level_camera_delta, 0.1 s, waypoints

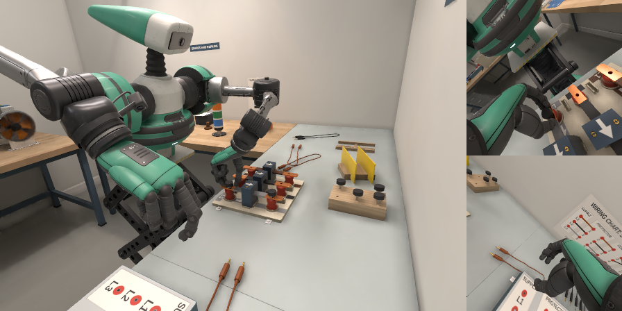R -109 223 309, 1 100 1, 94 0 -33, 40, tips 15 19 124, 24 74 125, 6 74 126, -10 41 66, -22 39 60. L -34 347 683, 0 100 0, 86 0 -50, 26, tips 21 -26 124, 24 -67 125, 8 -68 125, -10 -43 56, -22 -41 51. Base. Camera 1216, -2 36 93, 100 6 0

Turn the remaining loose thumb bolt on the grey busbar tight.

R500500500500500500501t499501500m500500500r500500500l501500499 L500501499500500500510t496504500i499494500m499496500r500501503l501501503 B500500500
